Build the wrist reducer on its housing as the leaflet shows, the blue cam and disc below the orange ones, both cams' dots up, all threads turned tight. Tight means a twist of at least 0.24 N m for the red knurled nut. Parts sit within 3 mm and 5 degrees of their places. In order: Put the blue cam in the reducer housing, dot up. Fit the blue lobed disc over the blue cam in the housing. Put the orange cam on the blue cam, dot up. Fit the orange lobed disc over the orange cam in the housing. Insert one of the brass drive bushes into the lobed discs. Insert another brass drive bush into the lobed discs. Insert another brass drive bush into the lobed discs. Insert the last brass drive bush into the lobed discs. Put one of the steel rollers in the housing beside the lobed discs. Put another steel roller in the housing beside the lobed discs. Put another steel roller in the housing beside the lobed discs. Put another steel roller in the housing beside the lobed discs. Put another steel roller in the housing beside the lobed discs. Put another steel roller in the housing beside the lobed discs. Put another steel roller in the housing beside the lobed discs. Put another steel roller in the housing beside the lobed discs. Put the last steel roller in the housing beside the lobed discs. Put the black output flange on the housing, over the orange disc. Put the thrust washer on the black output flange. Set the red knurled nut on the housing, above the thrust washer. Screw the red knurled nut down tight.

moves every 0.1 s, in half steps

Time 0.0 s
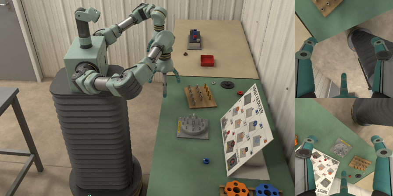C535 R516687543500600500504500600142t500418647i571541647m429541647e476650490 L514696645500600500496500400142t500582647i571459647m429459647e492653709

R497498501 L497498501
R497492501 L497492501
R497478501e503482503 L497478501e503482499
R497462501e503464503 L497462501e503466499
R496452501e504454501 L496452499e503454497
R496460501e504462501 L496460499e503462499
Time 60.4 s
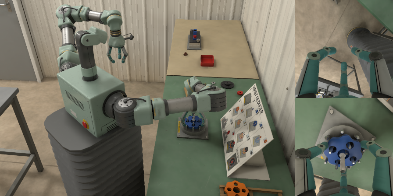C535 R557757555506600499486500401091t500449646i548526647m452527646e564673490 L455688615500600500582500442045t500531647i527485647m473485647e387628634

R503496497501500509500i465481491m534479491
R503498499501500509500
R501498498502500507500
R499500497
R497498497501500503500
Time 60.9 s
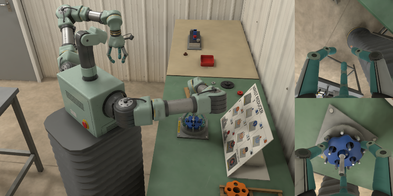C535 R557757555500600500486500401091t500449646i547527647m451526646e564674489 L455688615500600500582500442045t500531647i527485647m473485647e387628634

R496498499
hold
Ri467479491m535481491
hold
hold
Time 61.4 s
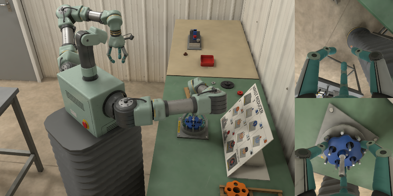C535 R557758555500600500486500401091t500449646i547526647m452527646e564675489 L455688615500600500582500442045t500531647i527485647m473485647e387628634

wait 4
R496500499
R498508499t500519497i474485495m526484495
R499508497t500507500i491495500m509495500
R499502497t500499500i501500500m499500500
Rt500498500i502501500m499501500
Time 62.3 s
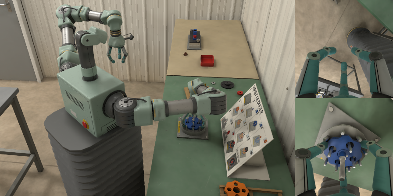C535 R557759555500600500486500401095t500447646i549527647m450527646e564676489 L455688615500600500582499442045t500531647i527485647m473485647e387628634

Rt500497500i503501500m498502500
R499498497t500497500i503502500m497502500
Rt500493500i504503500m496503500
Rt500495500i501502500m499502500
hold
Rm501500500
R499494497
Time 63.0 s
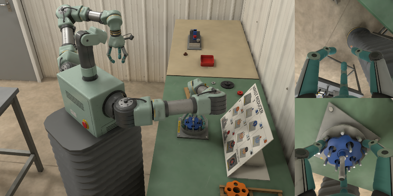C535 R557759555500600500486500401105t500440647i552530647m447530646e564676489 L455688615500600500582500442045t500531647i527485647m473485647e387628634

R499476497
R499454497
R499432497
R497424495
R499420489
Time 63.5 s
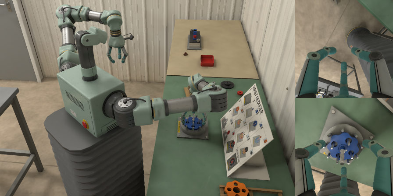C535 R557750555500600500486500401105t500440647i552530647m447530646e565670488 L455688615500600500582500442045t500531647i527485647m473485647e387628634

R498422479
R500430462
R498440441
R501456412
R501468385
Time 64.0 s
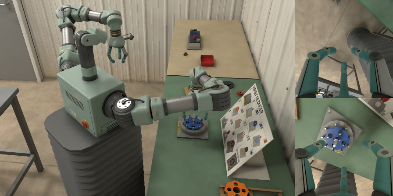C535 R557736546500600500486500401105t500440647i552530647m447530646e565662477 L455688615500600500582499442045t500531647i527485647m473485647e387628634

R502476368
R500480361
R501482360
R501482360
R500482361
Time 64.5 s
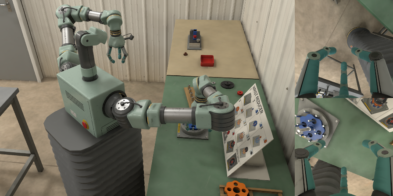C535 R557732517500600501486501401105t500440647i552530647m447530646e560662447 L455688615500600500582499442045t500531647i527485647m473485647e387628634

R498482361
R499482365
R499484372
R499496392
R498510415
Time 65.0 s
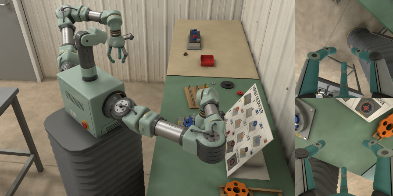C535 R557729489500600501486501401105t500440647i552530647m447530646e546669419 L455688615500600500582500442045t500531647i527485647m473485647e387628634

R498528447
R499538470
R499530489
hold
hold
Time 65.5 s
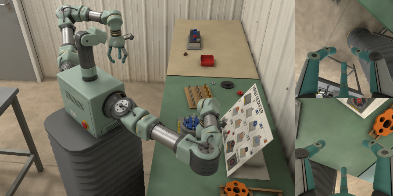C535 R557735481500600500486500401105t500440647i552530647m447530646e541674413 L455688615500600500582500442045t500531647i527485647m473485647e387628634

R496498499
hold
hold
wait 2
R499498502
hold
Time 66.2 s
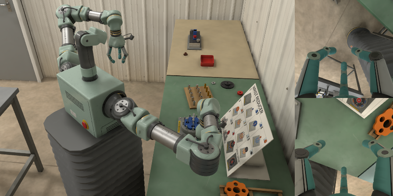C535 R557735481500600500486500401105t500440647i552530647m447530646e541674413 L455688615500600500582500442045t500531647i527485647m473485647e387628634

hold
hold
hold
B506504502
B515510506
B527518510
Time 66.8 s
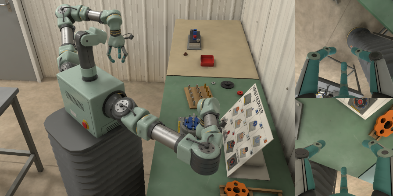C535 R558735483500600501486501401105t500440647i552530647m447530646e543674417 L455687615500600500582500442045t500531647i527485647m473485647e387628637

B537525514
B545531518
B551535520
B554537521
B554537521
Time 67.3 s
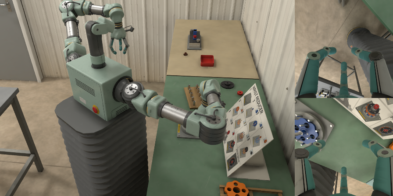C535 R566735520500600500493500400105t500440647i552530647m447530646e555673451 L455688646500600499585499448045t500531647i527485647m473485647e385629660

B552535521
B547532519
R496496494 B540527516
B531521512
B521514508
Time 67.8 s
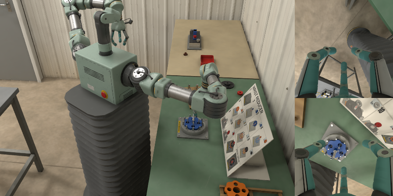C535 R571735555500600500499500400105t500440647i552530647m447530646e563674483 L452688674500600499588499453045t500531647i527485647m473485647e382628683

B510507504
B507504503
B513506505
B524511509
B535516512
